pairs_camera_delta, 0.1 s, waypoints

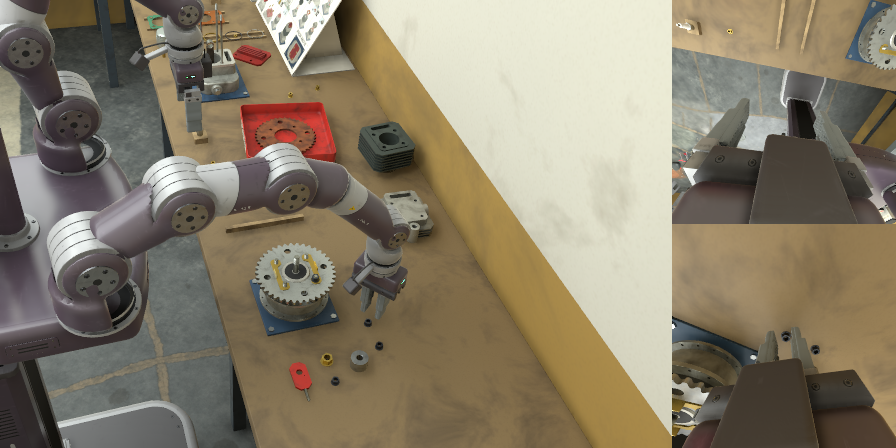R 75 167 1516, -9 72 69, 85 41 -32, 22. L -288 -224 1484, -8 71 70, 32 68 -66, 94. Base. Camera 1199, 9 -72 -69

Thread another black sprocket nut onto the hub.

R: position x=-8 y=+17 z=+1 rotation rx=-0.1 ry=+0.8 rz=+0.3 | L: position x=+0 y=+0 z=+0 rotation rx=-0.4 ry=-0.5 rz=-0.1 | base forward=+0 left=+0 turn_left=+0.0
